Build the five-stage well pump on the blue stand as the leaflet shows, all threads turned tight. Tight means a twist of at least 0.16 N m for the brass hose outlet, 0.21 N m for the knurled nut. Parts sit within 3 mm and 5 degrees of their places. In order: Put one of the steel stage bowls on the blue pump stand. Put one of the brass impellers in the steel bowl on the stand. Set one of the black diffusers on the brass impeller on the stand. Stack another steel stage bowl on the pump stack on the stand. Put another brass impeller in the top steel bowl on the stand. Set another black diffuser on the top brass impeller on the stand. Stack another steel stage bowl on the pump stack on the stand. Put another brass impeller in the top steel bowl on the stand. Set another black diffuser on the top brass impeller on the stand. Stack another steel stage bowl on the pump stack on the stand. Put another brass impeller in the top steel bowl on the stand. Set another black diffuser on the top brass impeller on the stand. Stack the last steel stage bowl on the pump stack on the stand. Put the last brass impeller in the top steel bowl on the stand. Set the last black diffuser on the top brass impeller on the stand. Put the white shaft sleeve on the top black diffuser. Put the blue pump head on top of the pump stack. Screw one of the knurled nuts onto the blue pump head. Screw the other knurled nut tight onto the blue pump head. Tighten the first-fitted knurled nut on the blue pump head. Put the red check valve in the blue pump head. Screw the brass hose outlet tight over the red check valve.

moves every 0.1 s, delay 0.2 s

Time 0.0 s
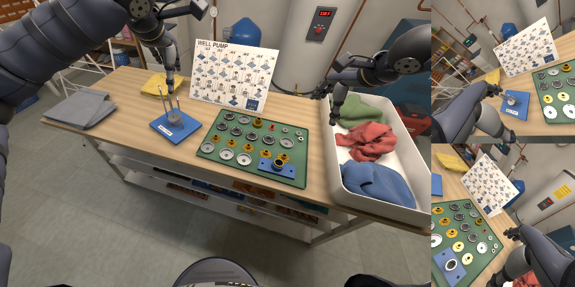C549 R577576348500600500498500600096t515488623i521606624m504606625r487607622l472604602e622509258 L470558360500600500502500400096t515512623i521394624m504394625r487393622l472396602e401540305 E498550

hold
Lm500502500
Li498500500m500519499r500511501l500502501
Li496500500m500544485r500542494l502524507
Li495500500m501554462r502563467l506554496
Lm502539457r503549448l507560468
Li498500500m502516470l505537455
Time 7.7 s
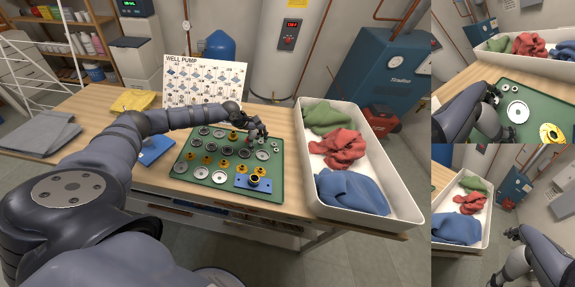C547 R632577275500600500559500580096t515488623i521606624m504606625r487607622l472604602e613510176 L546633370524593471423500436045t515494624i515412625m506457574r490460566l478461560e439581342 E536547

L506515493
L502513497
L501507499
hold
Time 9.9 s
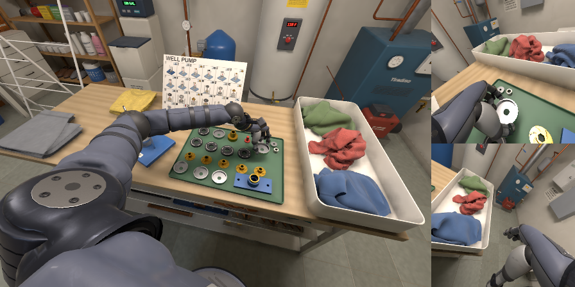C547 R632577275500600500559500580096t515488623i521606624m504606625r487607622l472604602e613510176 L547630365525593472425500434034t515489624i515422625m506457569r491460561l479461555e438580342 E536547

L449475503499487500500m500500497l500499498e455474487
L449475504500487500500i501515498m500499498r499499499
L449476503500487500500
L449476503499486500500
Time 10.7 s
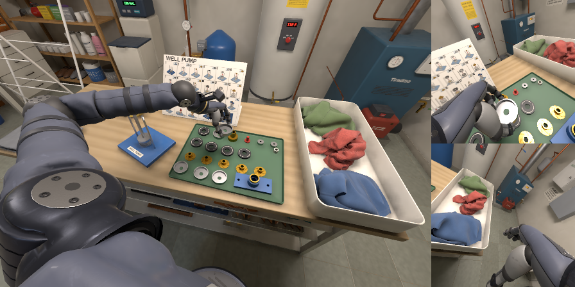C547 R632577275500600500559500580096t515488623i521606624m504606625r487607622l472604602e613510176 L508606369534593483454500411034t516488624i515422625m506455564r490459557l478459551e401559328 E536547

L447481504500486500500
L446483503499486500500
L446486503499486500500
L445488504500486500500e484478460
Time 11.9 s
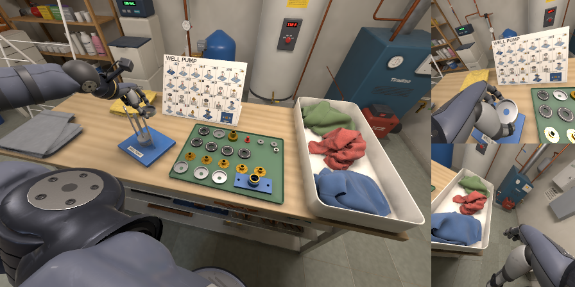C547 R632577275500600500559500580096t515488623i521606624m504606625r487607622l472604602e613510176 L435589375537592507519500402035t516488624i515422625m506455563r490458556l478458551e377531282 E536547

L460500503500489500500
L472503502500492501500
L483506501500495501500e499503497
L492504501
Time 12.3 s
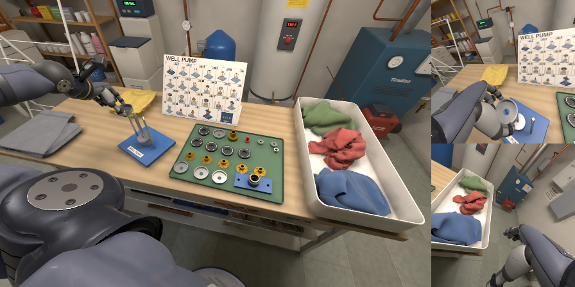C547 R632577275500600500559500580096t515488623i521606624m504606625r487607622l472604602e613510176 L414588377535592514538500407035t516488624i515422625m506455563r490458556l478458551e377528274 E536547

hold
L500500499500500500500
hold
hold
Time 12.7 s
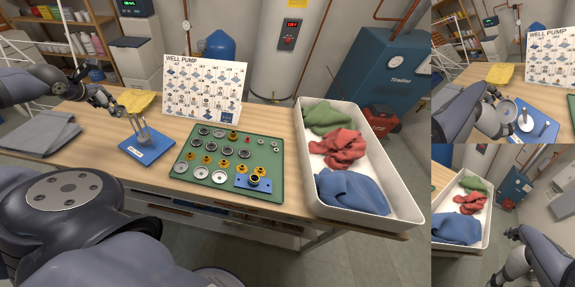C547 R632576275500600500559500580096t515488623i521606624m504606625r487607622l472604602e613510176 L409590378534593516542500409035t516488624i515422625m506455563r490458556l478458551e376529273 E536547

hold
hold
L511500504
L521501508
L525502510
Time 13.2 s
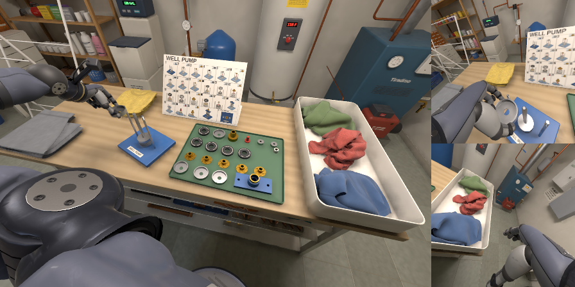C547 R632576275500600500559500580096t515488623i521606624m504606625r487607622l472604602e613510176 L409590377534593516542500409035t516488624i515422625m506455563r490458556l478458551e376529273 E536547

L522502509500499500500
L515506505
L507510502
L502512500
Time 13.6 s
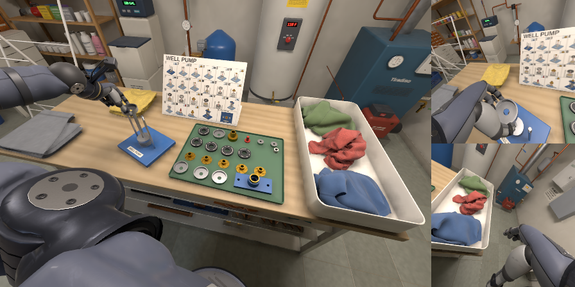C547 R632577275500600500559500580096t515488623i521606624m504606625r487607622l472604602e613510176 L419591381534593516542500409035t516488624i515422625m506455563r490458556l478458551e377530280 E536547

L500513500
L500515500
L500519500
L500525500
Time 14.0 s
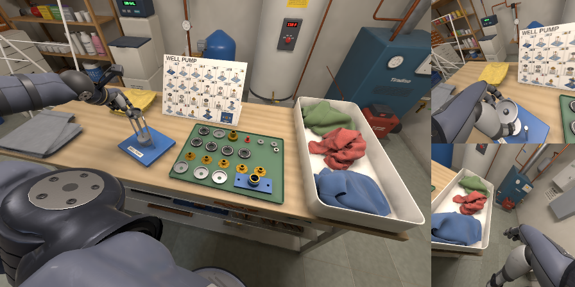C547 R632576275500600500559500580096t515488623i521606624m504606625r487607622l472604602e613510176 L420597382534593516542500409035t516488624i515422625m506455563r490458556l478458551e377531283 E536547

L500531500
L500535499
L500536499
L500533500
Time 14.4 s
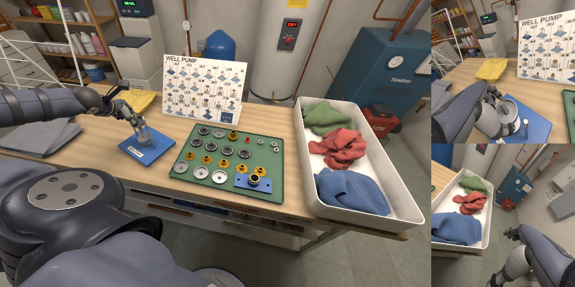C547 R632576275500600500559500580096t515488623i521606624m504606625r487607622l472604602e613510176 L420608382534593516542500409035t516488624i515422625m506455563r490458556l478458551e377534286 E536547

L500529500
L500521499
L500514499
L500509500
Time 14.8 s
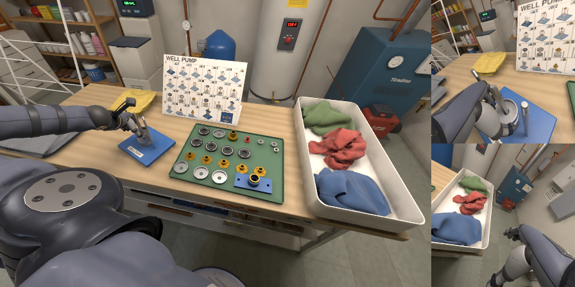C547 R632576275500600500559500580096t515488623i521606624m504606625r487607622l472604602e613510176 L420622382534593516542500409035t516488624i515422625m506455563r490458556l478458551e377539291 E536547

L500507500
hold
hold
Lt500488499i501512498r500499500
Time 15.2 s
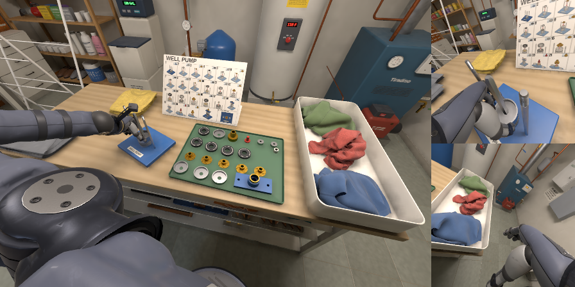C547 R632576275500600500559500580096t515488623i521606624m504606625r487607622l472604602e613510176 L420626382534593516542500409035t516488624i515422625m506455563r490458556l478458551e378541293 E536547

Lt500496500i500504500
L500499500t500501500i500499500r500501500
L500496500t500502500i500498500r500501500
L500486500t500503500i500497500
L500475500t500504500i500496500
L500463499t500505500i500493500m500501505r500500503l500502503e498488486
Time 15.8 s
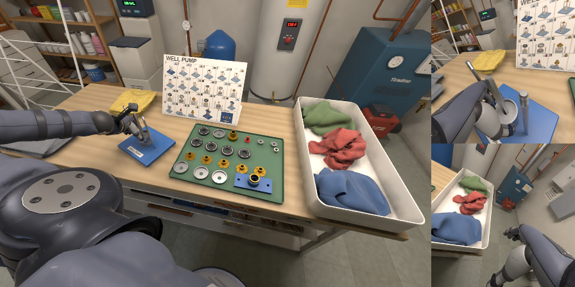C547 R632577275500600500559500580096t515488623i521606624m504606625r487607622l472604602e613510176 L420626382534593516542500409038t515490624i515420626m506455563r490458556l478458551e378541292 E536547

L500455499t500503500m500502507r500501504l500501503
L501449500m500502508r500501507l501502506
L501446500m500500506l501501503
L504445500500502500500r500500504l500500502
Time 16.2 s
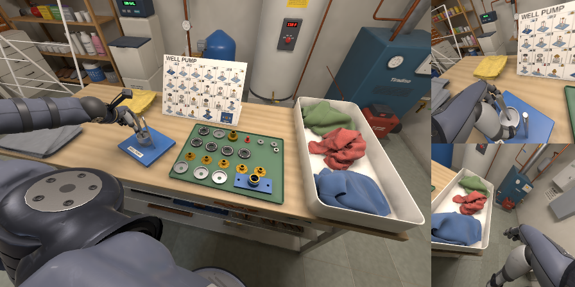C547 R632577275500600500559500580096t515488623i521606624m504606625r487607622l472604602e613510176 L420611382534593516543500410045t515495624i515413626m506456567r490459559l478460553e377536287 E536547

L510450498500505500500m500500502l500500502
L524470495500510500500r500500502e500500498
L538491493500516499500m500500501
L545503492500519499500l500500502
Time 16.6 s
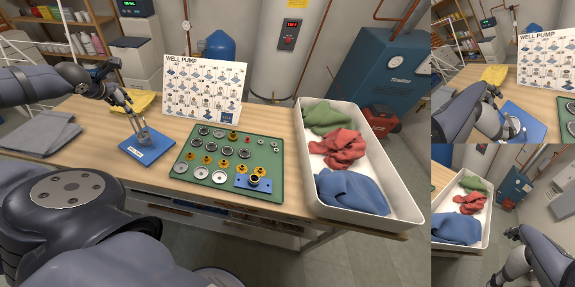C547 R632577275500600500559500580096t515488623i521606624m504606625r487607622l472604602e613510176 L421591381534593516541500409046t515495624i515412625m506456573r490459564l478460556e377529281 E536547

L546505492500519500500
L547505491500519500500
L547505490500520500500
L546507490500520500500
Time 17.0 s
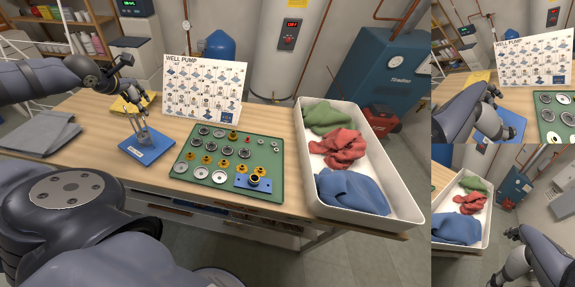C547 R632576275500600500559500580096t515488623i521606624m504606625r487607622l472604602e613510176 L440587377537593506515500401046t515495624i515412625m506456574r490459566l478461559e378531286 E536547

L546508491500519499500
L546510491500519499500
L546512491500519500500
L547514491500519500500
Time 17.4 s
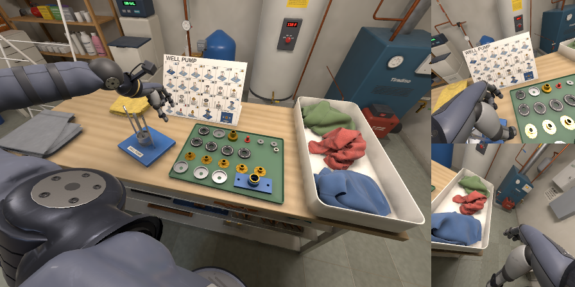C547 R632576275500600500559500580096t515488623i521606624m504606625r487607622l472604602e613510176 L457589373537593496490500401046t515495624i515412625m506456574r490459566l478461560e380536296 E536547

L547516491500519500500
L546518491500519499500
L546520491500519499500
L547523490500519500500
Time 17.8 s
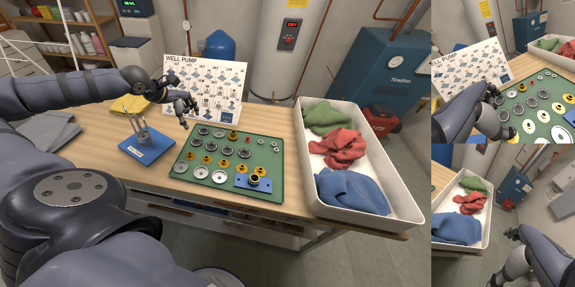C547 R632576275500600500559500580096t515488623i521606624m504606625r487607622l472604602e613510176 L480595368534593485459500409046t515495624i515412625m506456574r490459566l478461560e385544310 E536547

L547524490500519500500
L547526490500519500500e533528531
L547527490500519500500
L547526491500519500500
